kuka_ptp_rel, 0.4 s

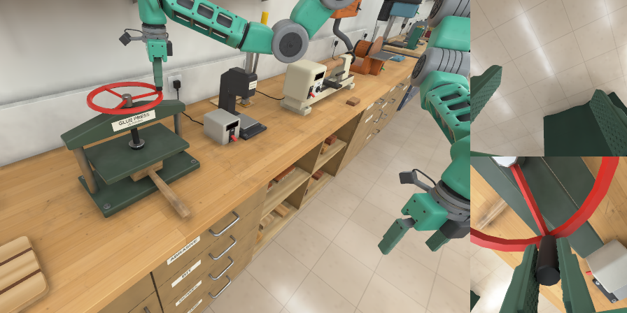R joints 96 -41 61 89 130 135 -71, -33 -597 1202, 1 -4 -100, -97 -25 0, 19. L joints -29 25 -3 69 143 112 172, 475 -26 1070, 0 0 -100, 0 100 0, 104. Torso joints 635. Base. Camera 711 -455 1499, -78 13 -61, 10 99 7

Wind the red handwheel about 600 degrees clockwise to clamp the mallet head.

R: PTP_REL {A1 -14.64, A2 6.09, A3 -8.50, A4 4.57, A5 -5.72, A6 0.63, A7 50.95}
R: GRIP(0.0)
L: PTP_REL {A1 -0.10, A2 0.02, A3 -0.02, A4 -0.02, A5 0.08, A6 -0.03, A7 0.12}
